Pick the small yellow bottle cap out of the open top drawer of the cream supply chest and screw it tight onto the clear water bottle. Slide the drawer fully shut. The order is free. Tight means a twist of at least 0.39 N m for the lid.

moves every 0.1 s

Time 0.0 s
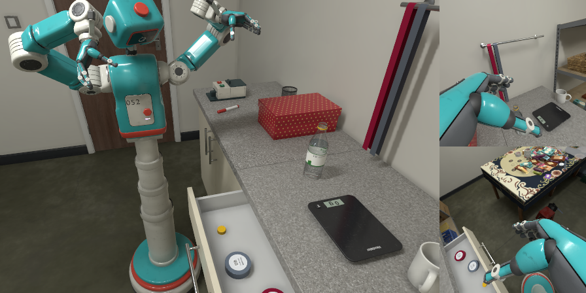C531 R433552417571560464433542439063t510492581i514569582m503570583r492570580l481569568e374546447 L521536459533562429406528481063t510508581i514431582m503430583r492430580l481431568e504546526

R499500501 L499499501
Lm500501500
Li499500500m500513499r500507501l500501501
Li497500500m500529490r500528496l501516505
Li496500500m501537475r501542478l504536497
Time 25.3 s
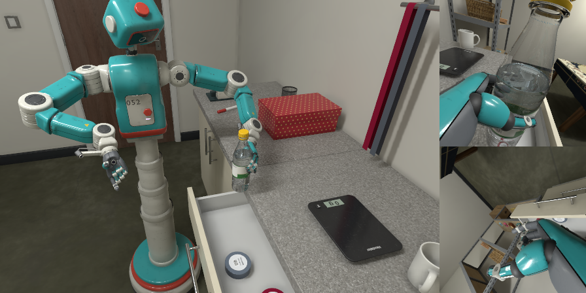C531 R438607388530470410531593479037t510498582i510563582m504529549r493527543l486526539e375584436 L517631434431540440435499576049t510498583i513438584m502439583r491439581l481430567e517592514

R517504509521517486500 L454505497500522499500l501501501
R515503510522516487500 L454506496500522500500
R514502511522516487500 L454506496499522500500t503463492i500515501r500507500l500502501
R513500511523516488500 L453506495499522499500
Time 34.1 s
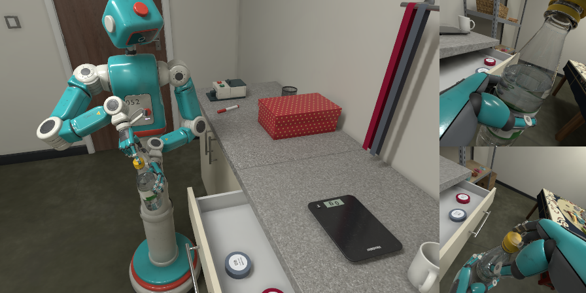C531 R444618428547588500500500400034t509503582i510566582m504528547r494527541l486526537e378605442 L444647428455540421413501550049t510498583i514438584m501440584r491439581l481431567e477632506

Ri495501499m500500502
Ri497499500r500500501
Ri499498500r500500501
Ri499497500
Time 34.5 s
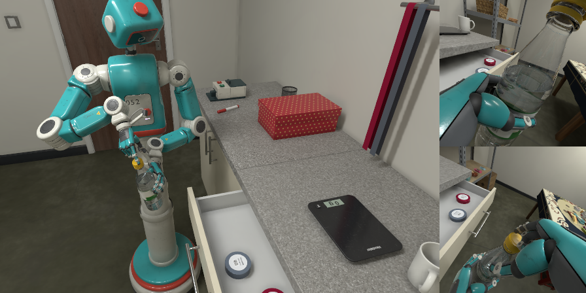C531 R444618428547588500500500400034t509503582i507566582m504528549r494527543l486525539e378605442 L444647428455541421413501550049t509498583i514438584m501440584r491439581l481431567e477632506

Ri500497500
Ri500497501
Ri501497501
R500500501500499500500
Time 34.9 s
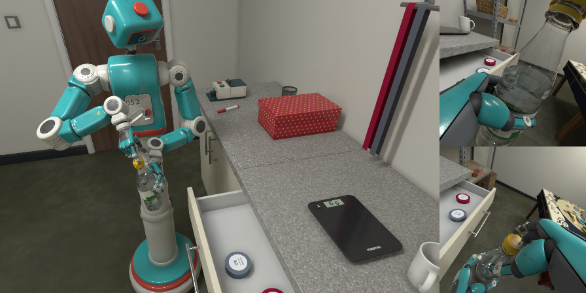C531 R444618428547588500500500400033t510503582i508563582m504528549r494527544l486525540e378605442 L444647428455540421413501550049t508498583i514438584m501440584r491439581l481431567e477632506

R500500501500495499500i501497500 L501498502499502500500
R499501501501491497500 L501498502499505500500t505463492m502516497r501509500
R499501501502483494500 L501499501500509500500
R499502501502476492500 L501499501500512500500
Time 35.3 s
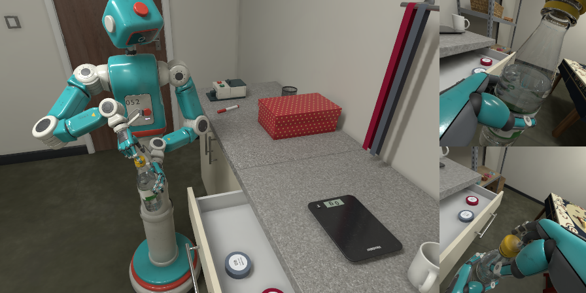C531 R444618428551586508514501401031t510503582i509560582m504528549r494527544l486525540e373605443 L444647428449540424417501556049t510498583i513438584m502440584r491439581l481431567e480631506

R498501500503474490500i500499501 L501499501500514500500e521493493
R498500500504476488500i501498501 L501499501500515500500
R499500499506478487500i501499500 L502499500500516500500
R500500499507480487500 L502499500500516500500
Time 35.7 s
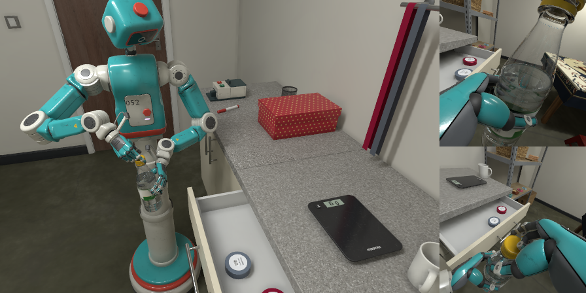C531 R444618428557576532548501412031t510503582i510559583m504528549r494527544l486525540e364602447 L444647428433540437432501573049t510498583i513438584m502440584r491440581l481431567e489628504

R500501499508484487500 L502499501500516500500
R500501499509486487500 L501498501500516500500
R500501500510487487500 L501498500500516500500
R500501500512486487500 L502499500500515500500
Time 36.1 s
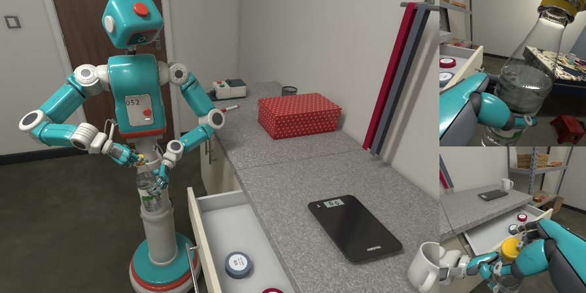C531 R444618428561558554566501425031t510503582i510559583m504528549r494527544l486525540e363603448 L444647429420540455451501587049t510498583i513438584m502440584r491440581l481431567e496623500

R501502499514482487500 L502499500500515500500t502463492
R502502499516479486500 L501499500500515500500
R502502500517477487500 L501498500500515500500
R502502501516477489500 L501498501499515500500
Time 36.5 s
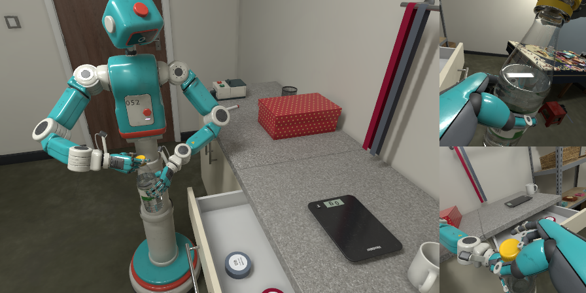C531 R444619427550532580585501447031t510503582i510559583m504528548r494527544l486525540e373609446 L445647428412540474472500596049t510498583i513438584m502440584r491440581l481431567e501618496

R502501502515479491500m500501501 L501499501499515499500
R502501502515481494500 L501499501500515499500
R502501502513484496500 L500498500500513500500
R501501503511488497500 L500498500500511500500
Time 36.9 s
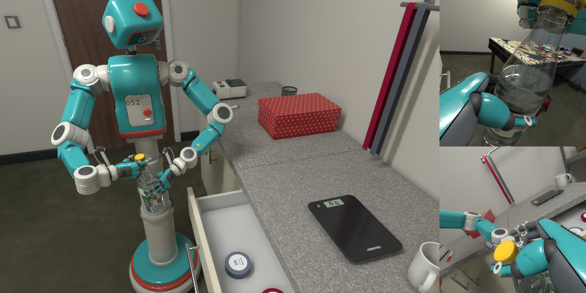C531 R444619427527508596596500472031t510503582i510559583m504529549r494527544l486525540e389609442 L445647429409540493492501600049t510498583i513438584m502440584r491440581l481431567e503614490

R500500503508492498500 L500499501500509500500
R499499503505495499500 L500499501500506500500
hold
hold
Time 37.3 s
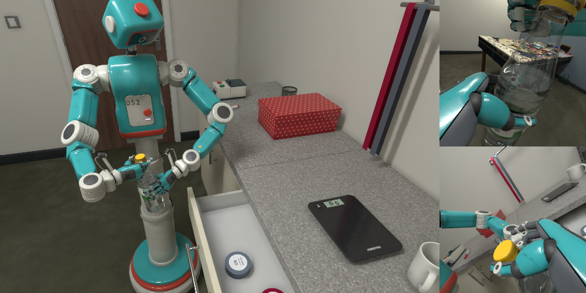C531 R445619427519500598598500481031t510503582i510559583m504529549r494527544l486525540e395607441 L445647429408539501502501600049t510498583i513438584m502440584r491440581l481431567e503613487

Lt501463492r501508500
R498499503500500500500
hold
hold
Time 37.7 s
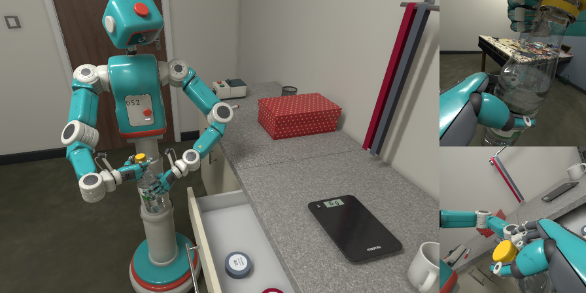C531 R444619427519500598598500481031t510503582i510559583m504529549r494527544l486525540e396607441 L445647429408539501502501600049t508498583i513438584m502440584r491439581l481431567e503613487

hold
hold
R499498503
Lt504463492
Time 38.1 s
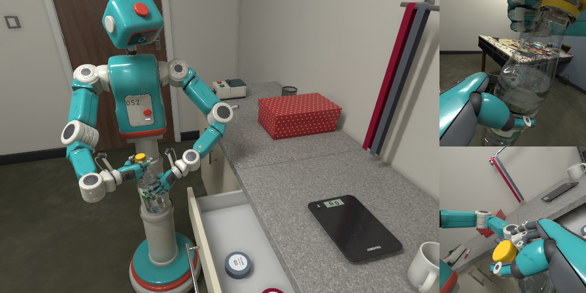C531 R445619427519500598598500481031t510503582i510559583m504529549r494527544l486525540e396607441 L445647429408539501502501600049t508498583i513438584m502440584r491439581l481431567e503613487

hold
hold
R497499505t500505500i500494500
R496499507
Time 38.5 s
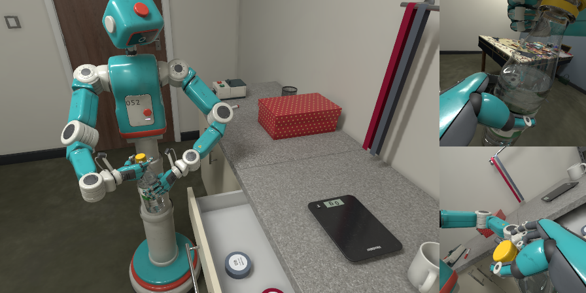C531 R444619428519500598598500481030t510503582i510558583m504529549r494527544l486525540e395608441 L445647429408539501502501600049t509498583i514438584m502440584r491439581l481431567e503613487

R496499508i500494500 L499499501500500499500
R496500507t500504500i500495500
Rt501499500i500495500
Ri500495500 Lt506463492
